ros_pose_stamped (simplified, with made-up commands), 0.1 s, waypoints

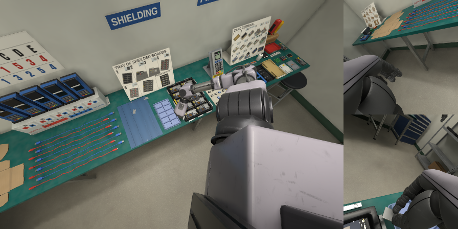R 191 -433 50, 0 0 -100, 16 99 0, 0, tips 15 38 124, 21 53 125, 5 45 64, -12 42 58, -28 39 52. L 299 359 194, 0 0 -100, -100 0 0, 96, tips 15 12 123, 26 -105 124, 5 -106 125, -16 -106 122, -40 -102 103. Base. Head -76 66. Camera 174 -58 900, 10 -40 -91, -97 -24 0
right_pose: {position: {x: 0.1907, y: -0.4330, z: 0.0500}, orientation: {x: -0.081, y: -0.997, z: 0.000, w: 0.000}}
right_gripper: {position: 0.0000}
right_thumb: {thumb_x: 0.0149, thumb_y: 0.0381, thumb_z: 0.1243}
right_index: {index_x: 0.0210, index_y: 0.0534, index_z: 0.1253}
right_middle: {middle_x: 0.0050, middle_y: 0.0448, middle_z: 0.0645}
right_ring: {ring_x: -0.0117, ring_y: 0.0421, ring_z: 0.0576}
right_little: {little_x: -0.0276, little_y: 0.0394, little_z: 0.0523}
left_pose: {position: {x: 0.2993, y: 0.3593, z: 0.1938}, orientation: {x: 0.707, y: -0.707, z: 0.000, w: 0.001}}
left_gripper: {position: 0.0960}
left_thumb: {thumb_x: 0.0150, thumb_y: 0.0120, thumb_z: 0.1231}
left_index: {index_x: 0.0259, index_y: -0.1055, index_z: 0.1244}
left_middle: {middle_x: 0.0050, middle_y: -0.1062, middle_z: 0.1253}
left_ring: {ring_x: -0.0161, ring_y: -0.1063, ring_z: 0.1217}
left_little: {little_x: -0.0397, little_y: -0.1020, little_z: 0.1032}
base: {forward: 0.0000, left: 0.0000, turn_left: 0.000}
head: {pan: -1.326, tilt: 1.148}

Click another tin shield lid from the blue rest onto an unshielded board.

right_pose: {position: {x: 0.1567, y: -0.4621, z: 0.0500}, orientation: {x: -0.003, y: -1.000, z: 0.001, w: 0.003}}
right_thumb: {thumb_x: 0.0160, thumb_y: 0.0455, thumb_z: 0.1219}
right_index: {index_x: 0.0209, index_y: 0.0469, index_z: 0.1229}
right_middle: {middle_x: 0.0050, middle_y: 0.0449, middle_z: 0.0645}
right_ring: {ring_x: -0.0114, ring_y: 0.0408, ring_z: 0.0586}
right_little: {little_x: -0.0270, little_y: 0.0378, little_z: 0.0538}
left_pose: {position: {x: 0.2991, y: 0.3596, z: 0.1937}, orientation: {x: 0.707, y: -0.707, z: 0.000, w: 0.000}}
base: {forward: -0.0001, left: 0.0000, turn_left: 0.000}
head: {pan: -1.312, tilt: 1.148}
